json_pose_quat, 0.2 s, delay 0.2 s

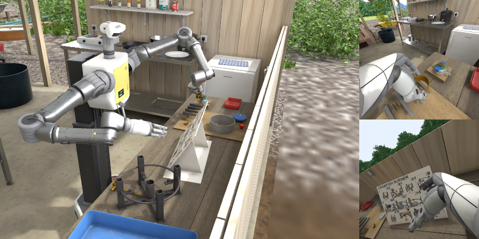R 430 -357 251, 20 84 -50, 97 -23 0, 104, tips 9 -10 133, 25 112 135, 7 113 135, -11 113 131. L 537 341 169, 32 39 -87, 79 -62 1, 30, tips 13 -18 134, 17 -78 135, 7 -48 68, -11 -46 60. Base. Camera 813 -1568 933, -19 87 -45, 97 22 3
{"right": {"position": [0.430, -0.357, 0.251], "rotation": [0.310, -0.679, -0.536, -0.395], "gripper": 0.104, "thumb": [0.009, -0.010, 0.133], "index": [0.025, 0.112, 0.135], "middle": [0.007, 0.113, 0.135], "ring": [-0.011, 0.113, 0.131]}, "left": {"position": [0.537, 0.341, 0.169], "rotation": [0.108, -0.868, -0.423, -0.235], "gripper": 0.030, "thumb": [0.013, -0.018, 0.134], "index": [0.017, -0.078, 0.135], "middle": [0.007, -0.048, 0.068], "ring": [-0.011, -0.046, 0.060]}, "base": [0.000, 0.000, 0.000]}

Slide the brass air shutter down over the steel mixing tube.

{"right": {"position": [0.431, -0.357, 0.251], "rotation": [0.310, -0.679, -0.536, -0.394]}, "left": {"position": [0.520, 0.343, 0.171], "rotation": [0.111, -0.868, -0.426, -0.231], "gripper": 0.014, "thumb": [0.014, -0.032, 0.132], "index": [0.018, -0.064, 0.132]}}
